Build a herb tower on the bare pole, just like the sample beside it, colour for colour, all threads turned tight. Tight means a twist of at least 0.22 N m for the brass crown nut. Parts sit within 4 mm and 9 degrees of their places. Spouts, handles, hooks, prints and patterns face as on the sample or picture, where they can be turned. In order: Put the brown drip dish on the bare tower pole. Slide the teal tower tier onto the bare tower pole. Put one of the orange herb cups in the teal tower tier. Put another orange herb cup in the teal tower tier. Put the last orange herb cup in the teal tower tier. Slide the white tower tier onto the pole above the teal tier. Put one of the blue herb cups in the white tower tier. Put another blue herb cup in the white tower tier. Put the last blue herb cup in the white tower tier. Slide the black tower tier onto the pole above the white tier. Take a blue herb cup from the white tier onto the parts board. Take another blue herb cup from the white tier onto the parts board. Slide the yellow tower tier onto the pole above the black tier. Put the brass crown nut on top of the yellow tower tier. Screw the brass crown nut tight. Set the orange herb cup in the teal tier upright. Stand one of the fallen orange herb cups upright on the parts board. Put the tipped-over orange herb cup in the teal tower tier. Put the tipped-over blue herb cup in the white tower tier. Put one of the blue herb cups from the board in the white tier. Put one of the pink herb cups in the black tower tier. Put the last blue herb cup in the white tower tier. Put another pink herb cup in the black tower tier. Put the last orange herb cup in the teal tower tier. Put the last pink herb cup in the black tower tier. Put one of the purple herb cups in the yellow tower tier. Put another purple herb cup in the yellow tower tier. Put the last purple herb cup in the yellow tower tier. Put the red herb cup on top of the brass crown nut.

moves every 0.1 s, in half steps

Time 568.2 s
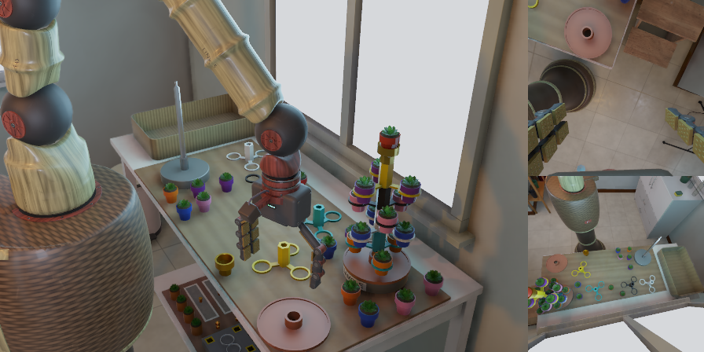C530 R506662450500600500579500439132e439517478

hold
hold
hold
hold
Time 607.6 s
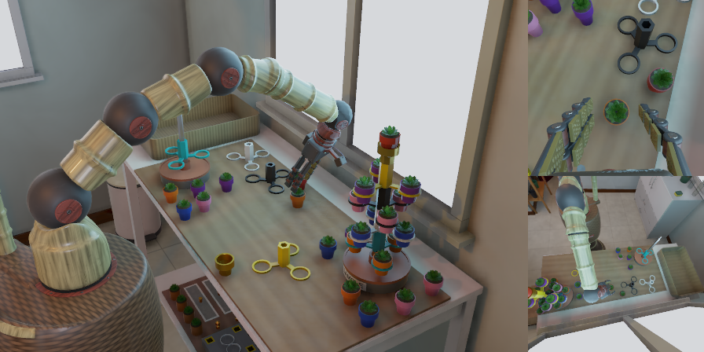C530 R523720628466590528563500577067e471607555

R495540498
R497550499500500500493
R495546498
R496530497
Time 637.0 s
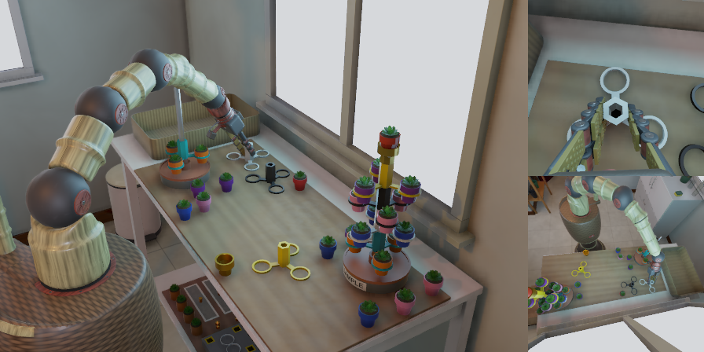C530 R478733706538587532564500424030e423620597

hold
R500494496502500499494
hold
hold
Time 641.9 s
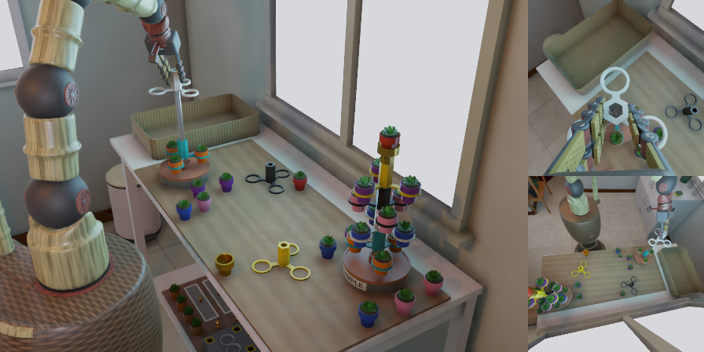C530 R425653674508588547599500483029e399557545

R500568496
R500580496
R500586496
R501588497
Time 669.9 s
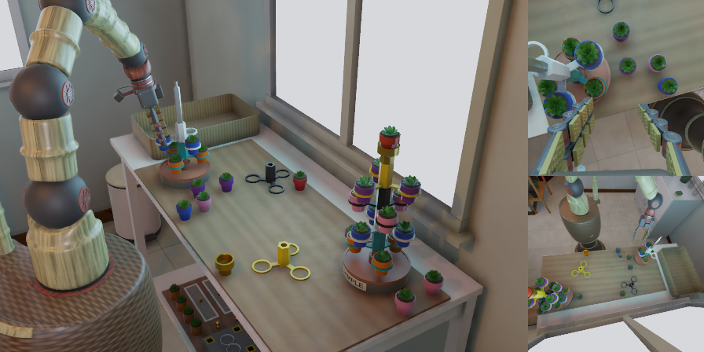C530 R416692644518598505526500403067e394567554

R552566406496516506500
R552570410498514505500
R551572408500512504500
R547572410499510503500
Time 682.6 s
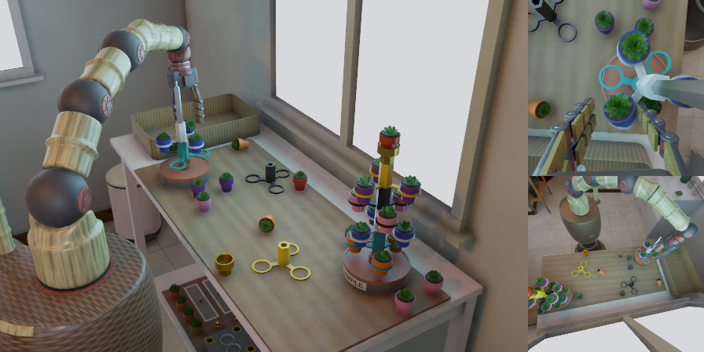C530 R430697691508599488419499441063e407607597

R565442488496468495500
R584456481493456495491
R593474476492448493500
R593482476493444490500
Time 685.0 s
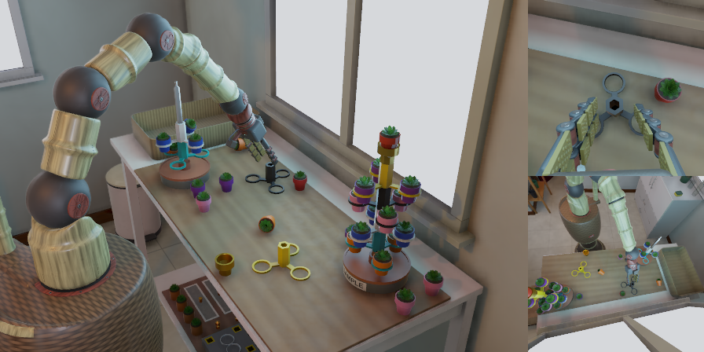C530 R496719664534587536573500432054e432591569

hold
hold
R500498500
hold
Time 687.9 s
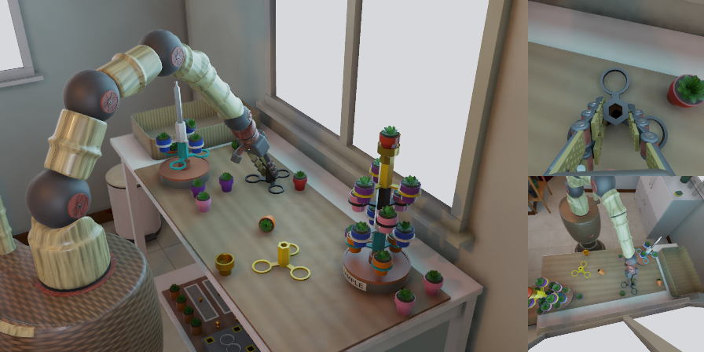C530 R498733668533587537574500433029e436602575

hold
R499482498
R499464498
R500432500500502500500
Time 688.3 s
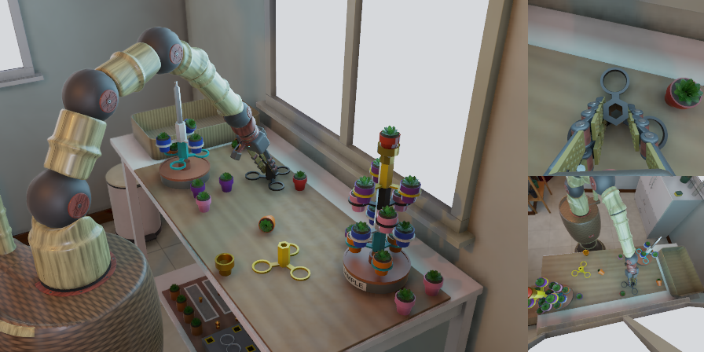C530 R498729668534586537574500433029e435600574

R501408497
R500380500500504500500
R500366500500504500500
R498360501498504501500
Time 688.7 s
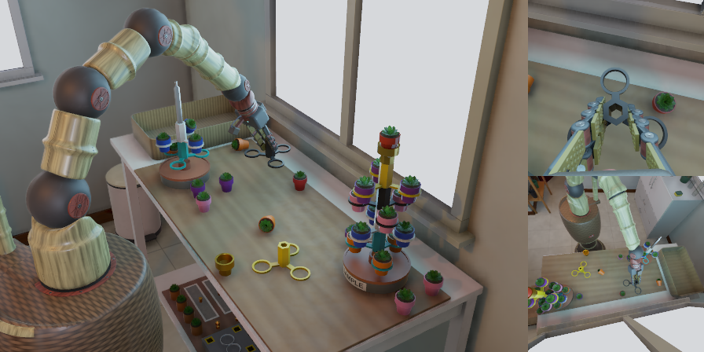C530 R498706668535586537573500431029e431588568

R496360502498506501500
R493360504
R488362503500506500500
R481374503501506502500
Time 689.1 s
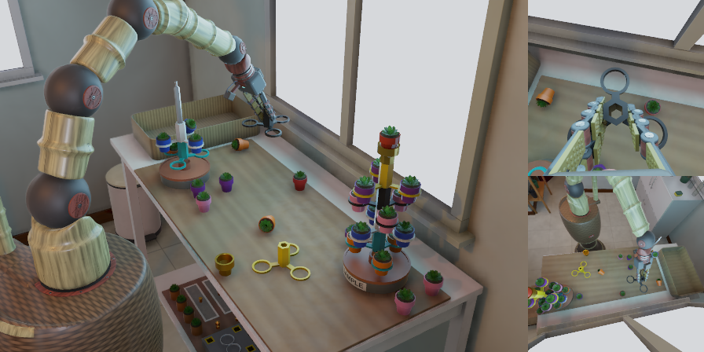C530 R496678669536587535570500429029e425576562

R473390504501508502500
R455416504500508500500
R436434507498512501500
R411440506498516501500
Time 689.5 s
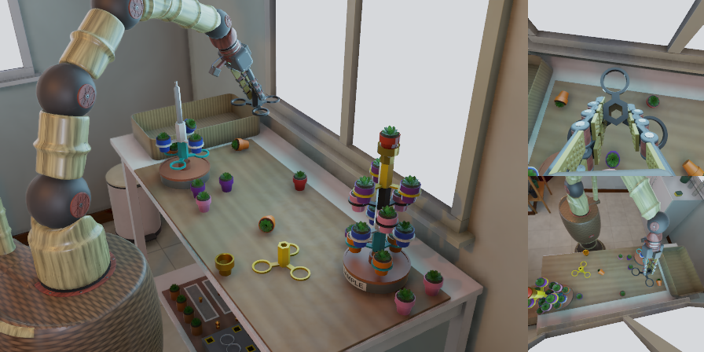C530 R486663670538587532565500424029e418570558

R396432506500522500500
R385426503500524500500
R383426502500526500500
R385430505500528500500
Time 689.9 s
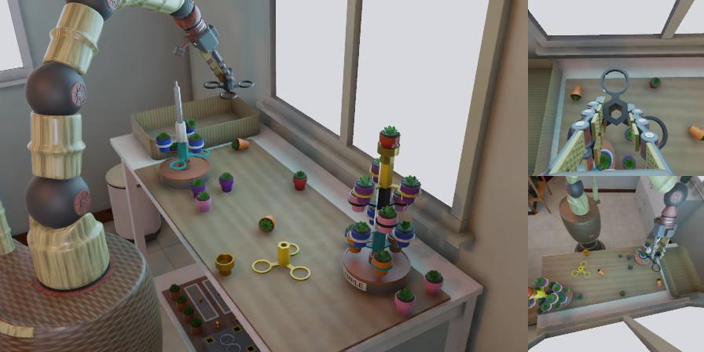C530 R463649671543587525551500414029e407565555

R384434508500528500500
R378446511498524501500
R376458512498520501500
R382474509501514502500
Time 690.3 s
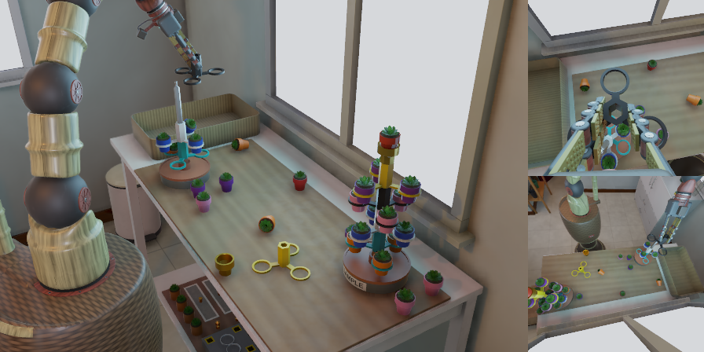C530 R438639674547587518536499407029e397564557

R397488508
R425496506501502502500
R454498502
R480498501
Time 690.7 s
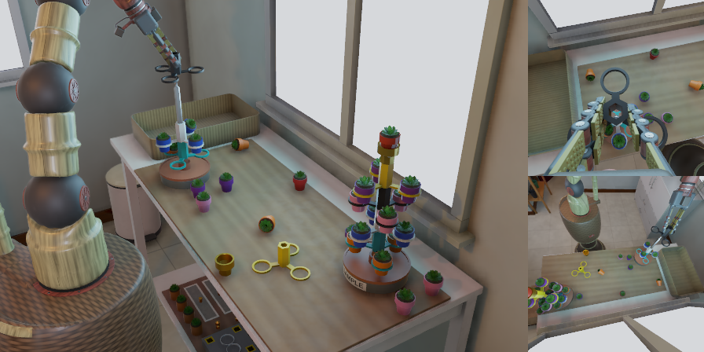C530 R424638675547587517534500406029e391564559

hold
R500496496500500500500
hold
R500498496
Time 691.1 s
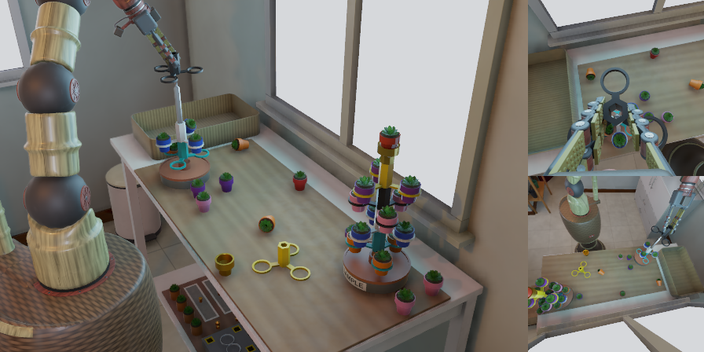C530 R424638675546587517534500406029e390564559

R500508496
R500520496
R500530496
R500536496
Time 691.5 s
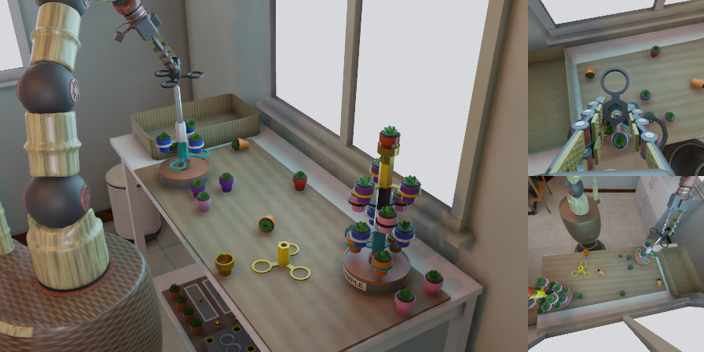C530 R424644675547587517534500406029e390565559

R499540494
R499540494
R500538496
R500544496
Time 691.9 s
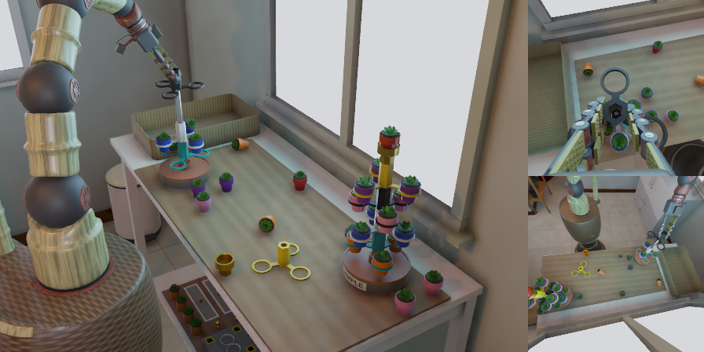C530 R424653675547587517534500406029e390566561

R500560496
R500574496
R500584496
R500584496500502500500
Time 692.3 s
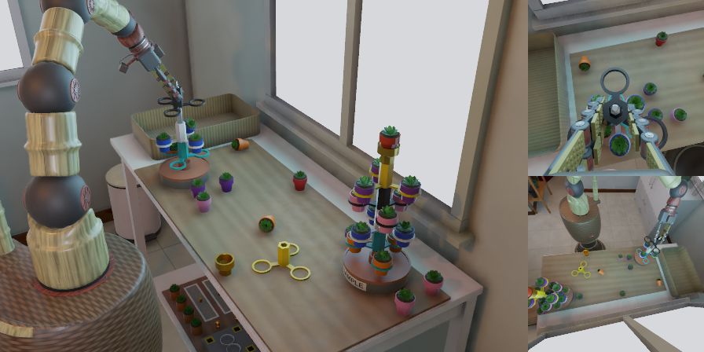C530 R424669675547587517534500406029e390570564

R500574496500510500500
R500558496500518500500
R500536496500518500500
R500522496500514500500
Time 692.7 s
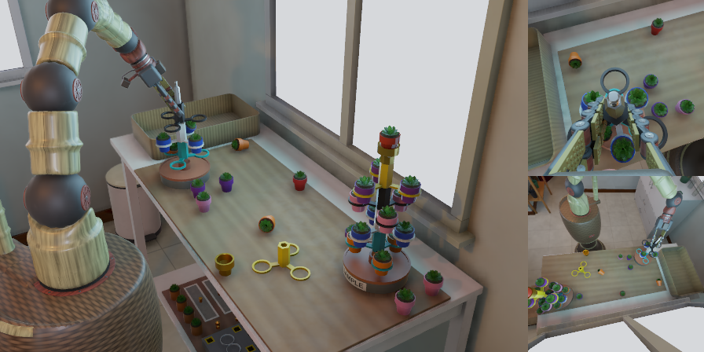C530 R424680675548587512524500403029e390576570

R500506496
hold
hold
R500498496500500500519
hold
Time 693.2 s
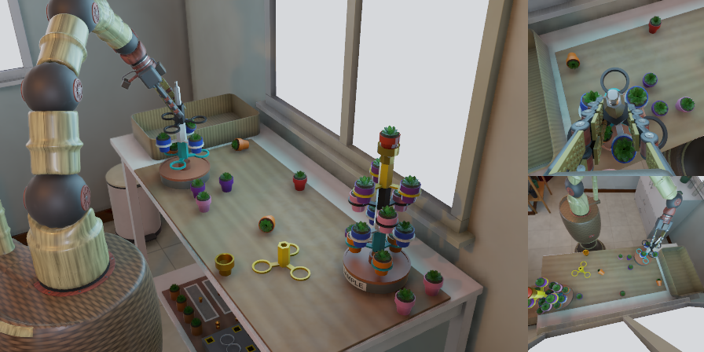C530 R424681675548587511522500403029e390577571

hold
hold
hold
R501494497
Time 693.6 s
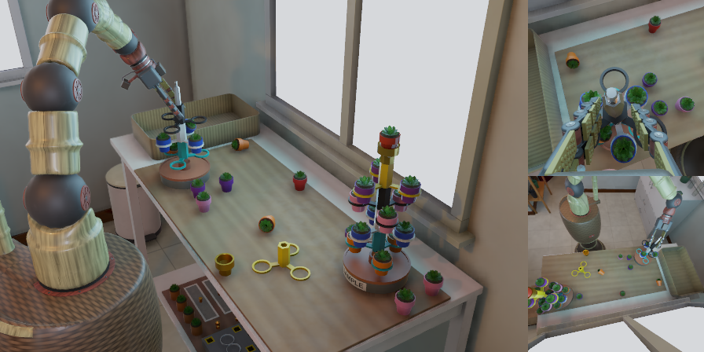C530 R424681675548587511522500403049e390577571

hold
hold
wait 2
R492488493500500500523
R482480491
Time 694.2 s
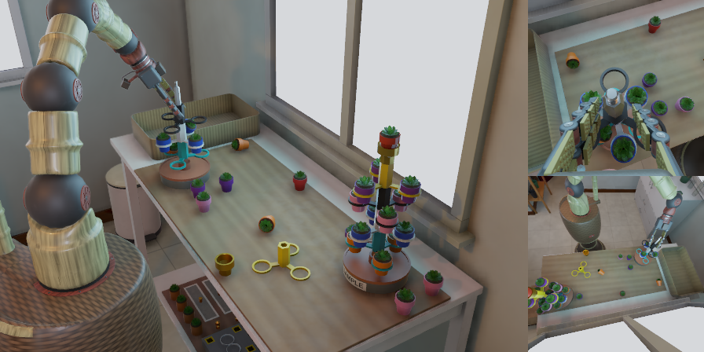C530 R423681675548587511522500403048e390577571

R466470485499498503500
R455468477498494505500
R448476467497488508500
R449494460497484508500
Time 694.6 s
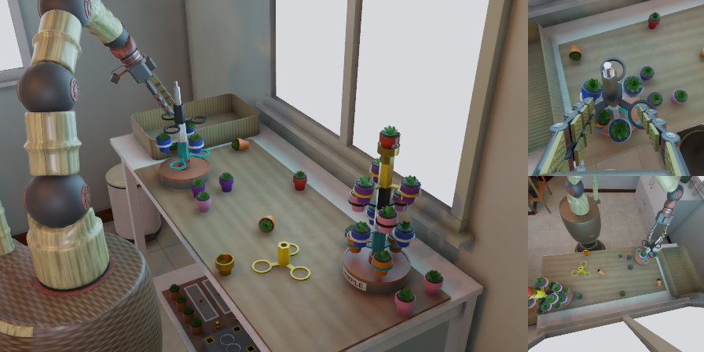C530 R415675671545588512526500404069e387572566

R444514463499484503500
R440530469502486495500
R447544479505488491500
R463554487505492491500
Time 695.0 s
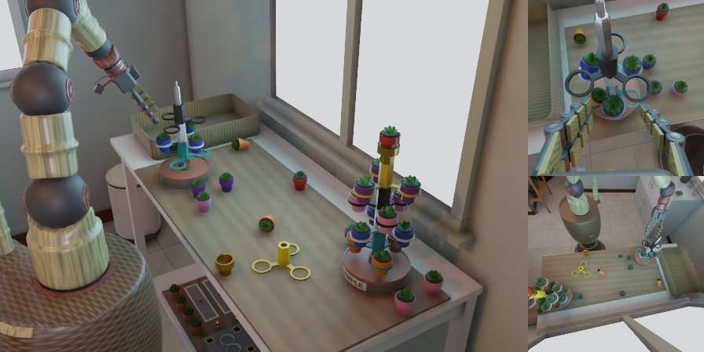C530 R404681665546587518536500407071e383571561

R490564494503494492500
R510568502502496495500
R518556505
R515534504
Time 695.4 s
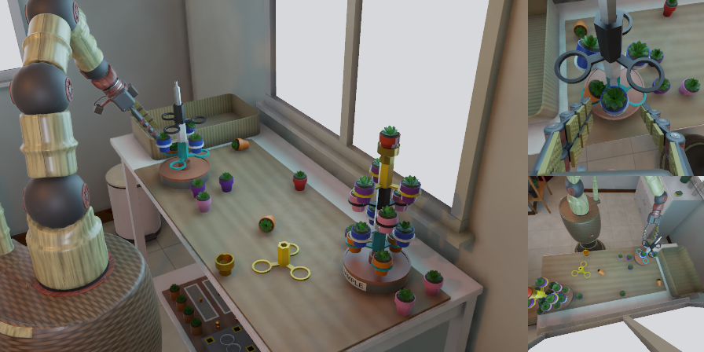C530 R404695666549585520539499408071e381576566

hold
R502500495
hold
hold
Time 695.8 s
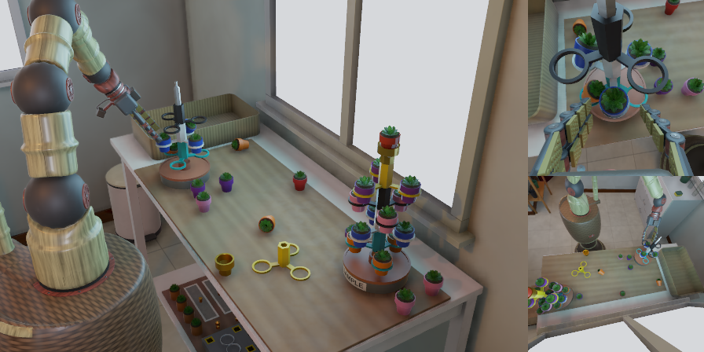C530 R405697666549585520539500408071e381577566

R505504502
R510516506
R518532514
R522540518502498499500
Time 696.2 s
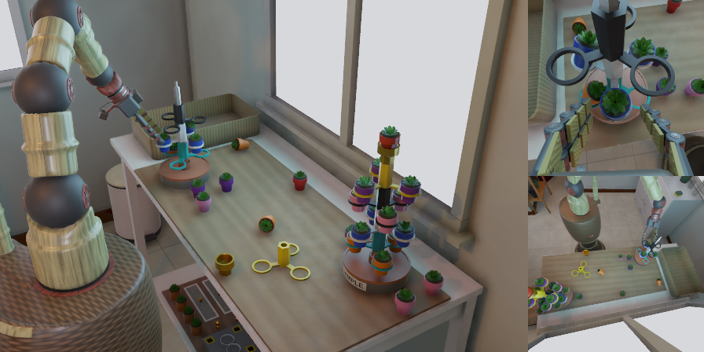C530 R406700668549585520539500408071e382579569

R519536515
R510522511
R503508505
R500498504
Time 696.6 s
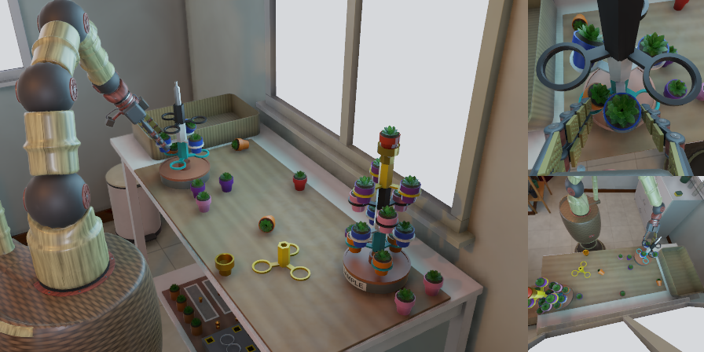C530 R409707671549585521540500408072e383583573

R498494505
R498494505
R498496505
R498498505
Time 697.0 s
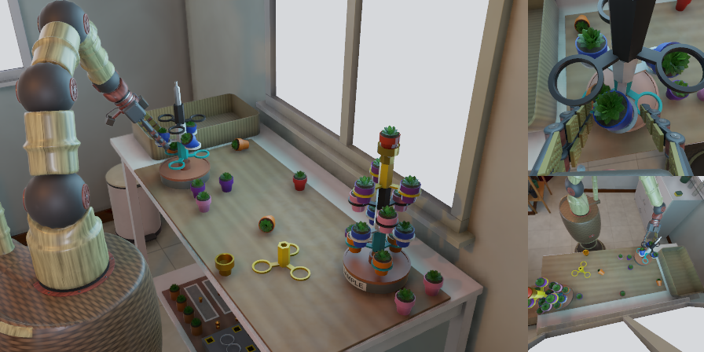C530 R409706673549585521540500408072e383584574

R497498504
R497496504
hold
hold
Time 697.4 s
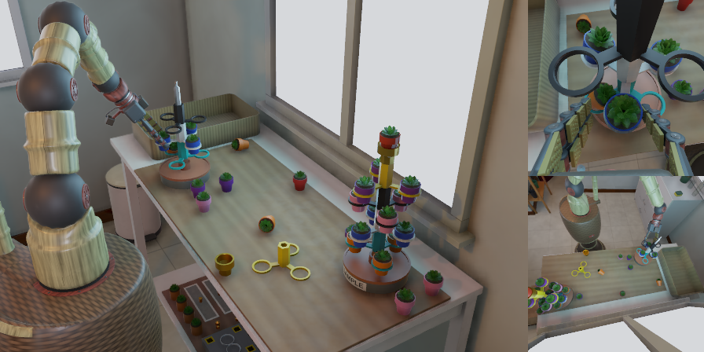C530 R408707674549585521540500408072e383585575

hold
hold
hold
hold
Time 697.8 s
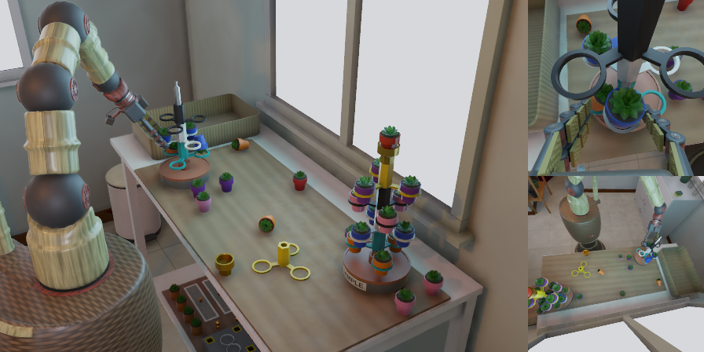C530 R408706674549585521540500408072e383585575

hold
hold
hold
hold
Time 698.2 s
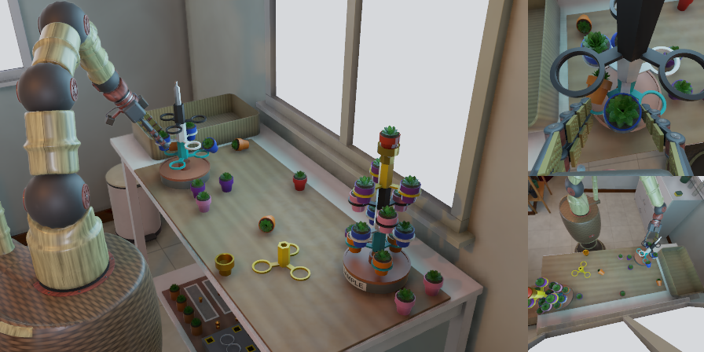C530 R408706674549585521540500408072e383585575

hold
hold
hold
hold
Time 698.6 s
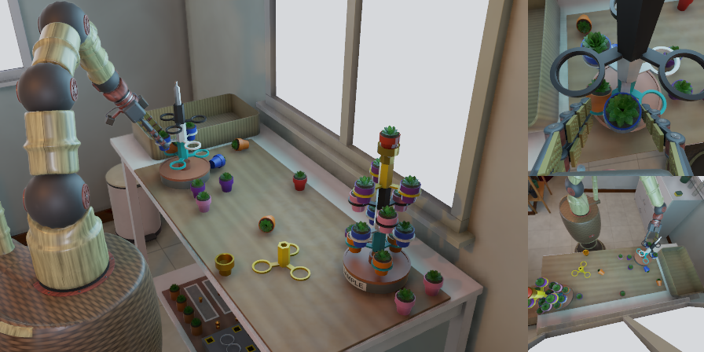C530 R408706674549585521540500408072e383585575

hold
hold
hold
hold
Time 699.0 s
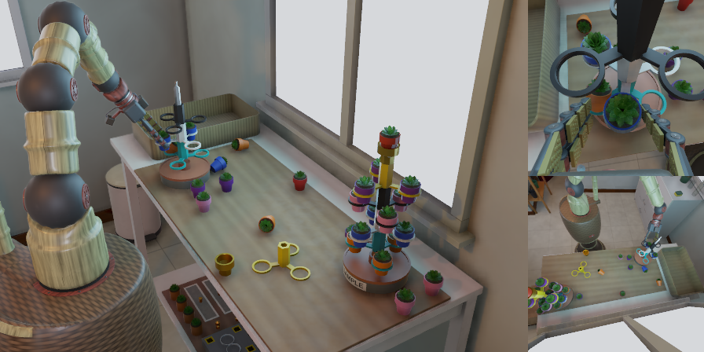C530 R408706674549585521540500408072e383585575

hold
hold
hold
hold
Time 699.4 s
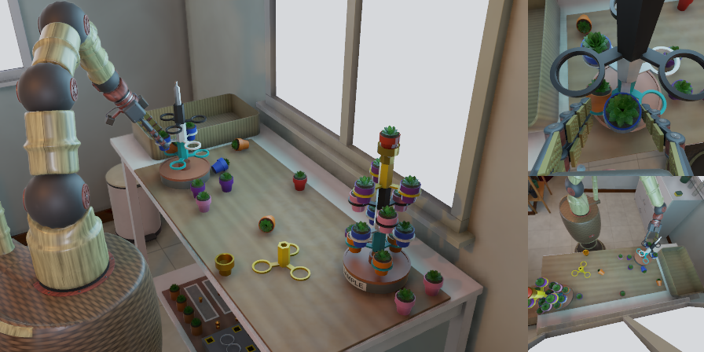C530 R408706674549585521540500408072e383585575

hold
hold
hold
R501488493500498500500
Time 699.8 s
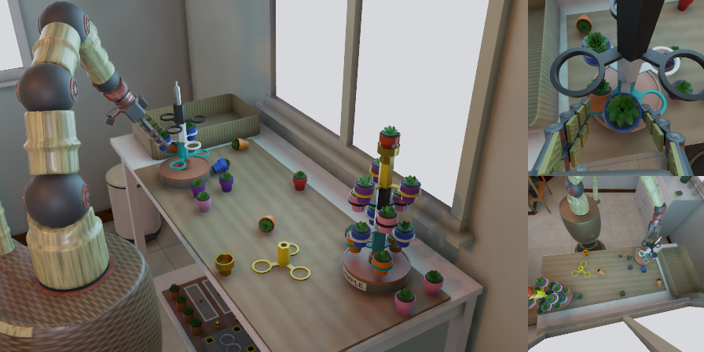C530 R408706674549585521540500408072e383585575

R500480491500494500494
R499476489499492503500
R500478487499492503489
R500478487499492503500
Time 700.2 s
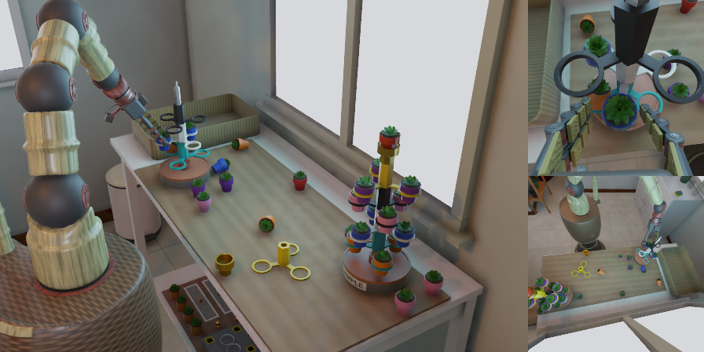C530 R408703672547585523544500410068e383581572

R501478488498492501500
R500486491
hold
hold
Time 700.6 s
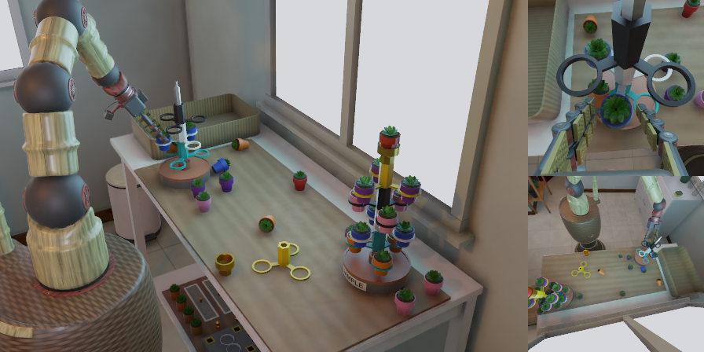C530 R408700671546586524547500412060e384579569

R501496497500500500484
hold
hold
hold
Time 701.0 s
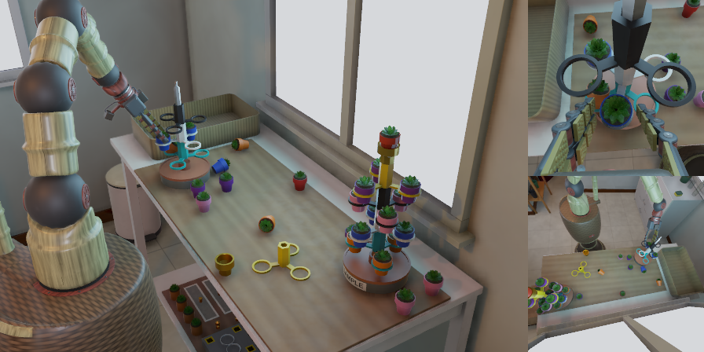C530 R408701671546586524547500412059e384579569

hold
hold
hold
hold
R499496498502500499497
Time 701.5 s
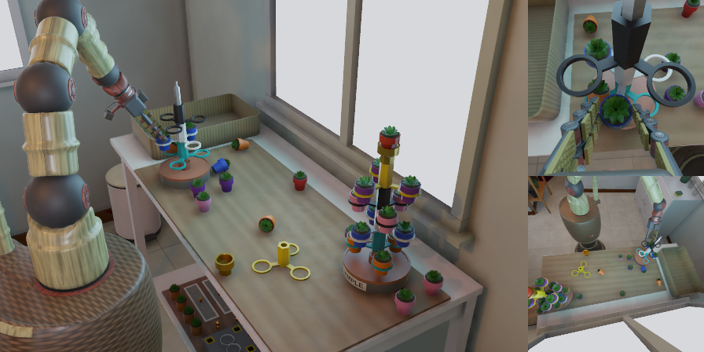C530 R408701671546586524547500412047e384579569

hold
hold
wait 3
R502494495501496502500
R503492492501492502500
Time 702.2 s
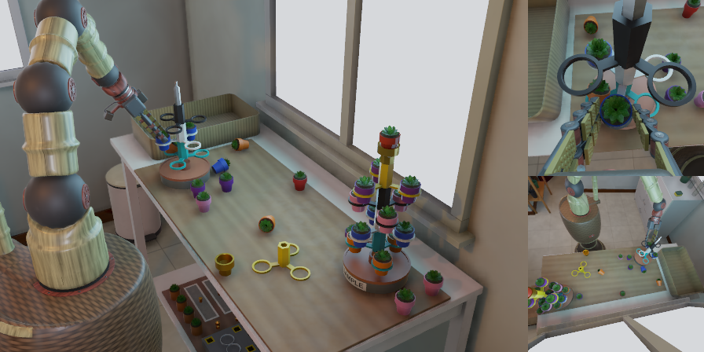C530 R408700671546585525548500412046e384579569

R504490489500490500500
R503492487500488500500
R502492490500488500500
R502494490500488500500
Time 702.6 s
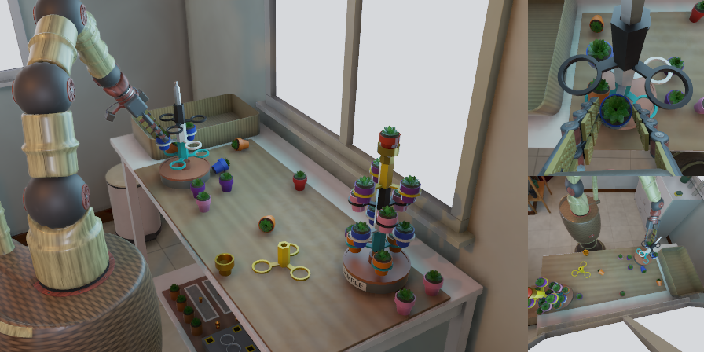C530 R408700670543586529555500416046e385577566

R501490493501492497500
R497488495505494491500
R493486495507498483500
R489484492511498477500
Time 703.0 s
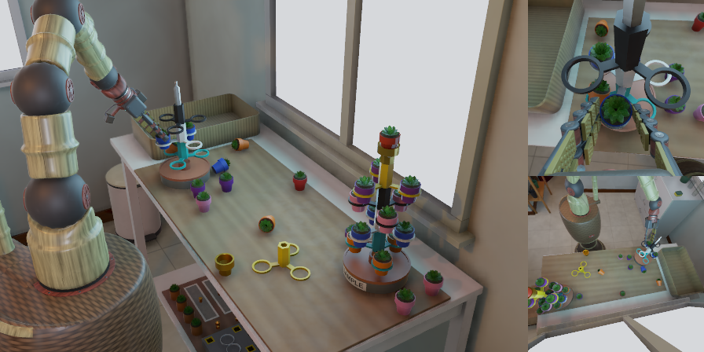C530 R408698669547582533559499419046e384576564

R488482490514500473500
R488482490514500475500
R489478492
R493474495504500494500
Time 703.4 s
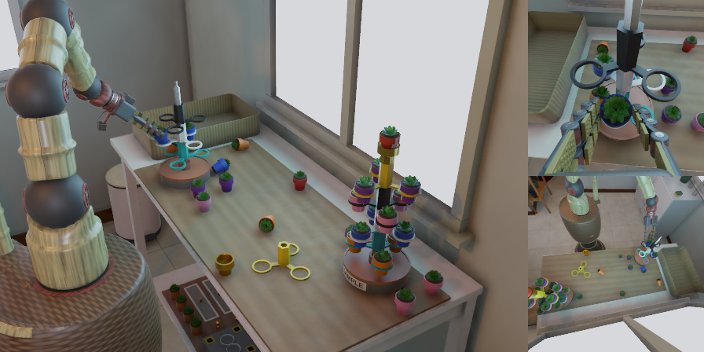C530 R405695667558571539559497419046e379578561

R495476494
R494484492
R483488488
R474490484
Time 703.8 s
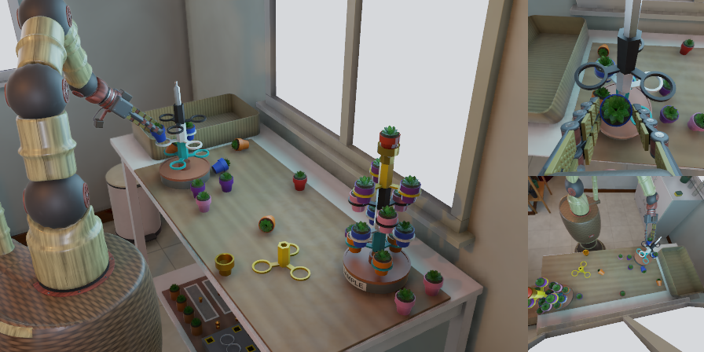C530 R404692666559571539558496419046e378576559

R464486477
R462482476
R474484484
hold
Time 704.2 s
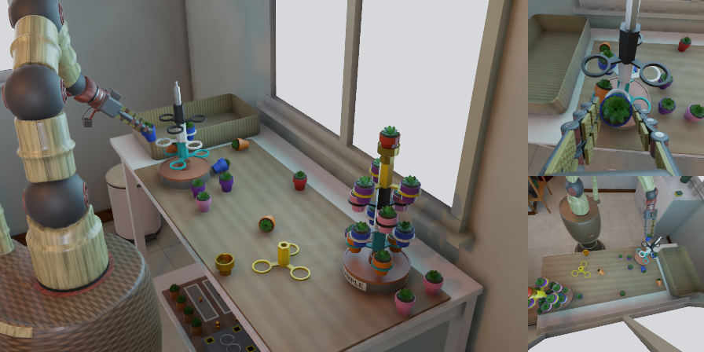C530 R397690663559570540559497419046e376574556

hold
hold
R497498486499498503500
R493500472496498506500
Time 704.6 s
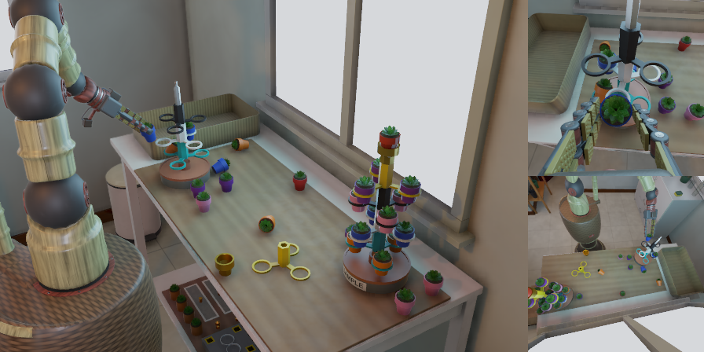C530 R397690662558571539559496419046e376574556

R490504452495496512500
R488514439492496515500
R496540428490496516500
R509568427490496516500
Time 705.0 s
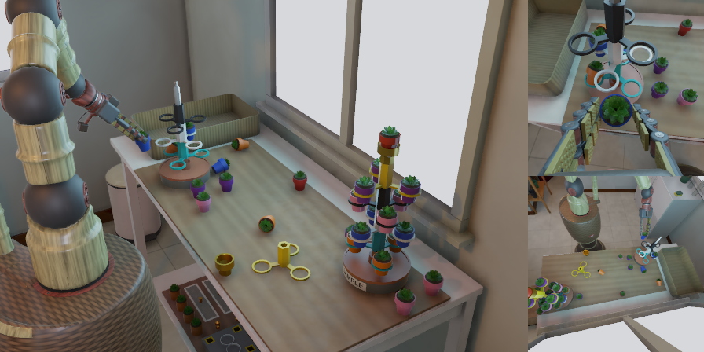C530 R395693653552577538561498421046e378570550

R525588434491496513500
R543592443493498512500
R565584464494498510500
R582574480495498509500
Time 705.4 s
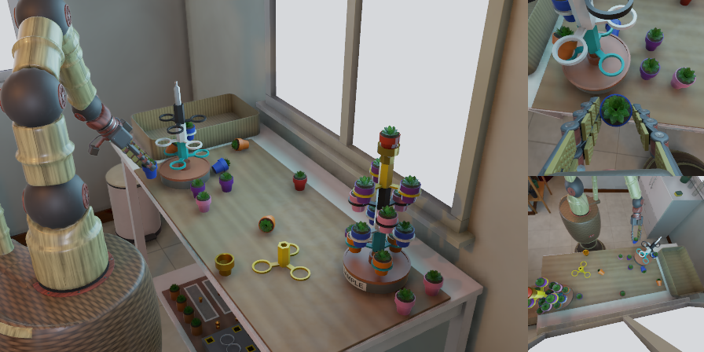C530 R401711641543583534563499422046e383574551

R583560493496498506500
R572546493498498505500
R550530493
R529520490
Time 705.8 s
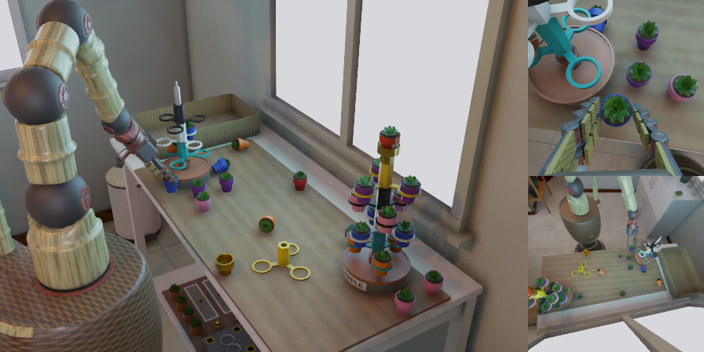C530 R418724640539586532564500423046e390580555

R511506495
hold
R501496497
hold
hold
